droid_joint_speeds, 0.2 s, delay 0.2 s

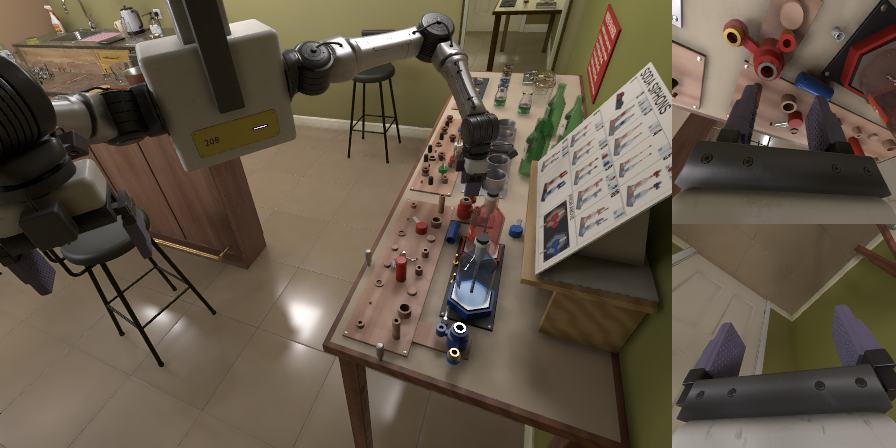R joints 121 39 -105 83 -67 97 -138, 567 -253 485, 0 0 -100, 0 100 0, 94. L joints 60 94 -89 110 82 -63 -105, 324 554 128, -1 0 -100, 85 -53 0, 53. Torso joints 455. Base. Camera 957 -108 751, -71 27 -65, 43 89 -10

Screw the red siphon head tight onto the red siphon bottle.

[0.00, 0.00, 0.00, 0.00, 0.00, 0.00, 0.00, 0.00, -0.16, -0.06, -0.10, -0.13, -0.05, 0.26, -0.92, 0.44, 0.000, 0.000, 0.000, 0.00]
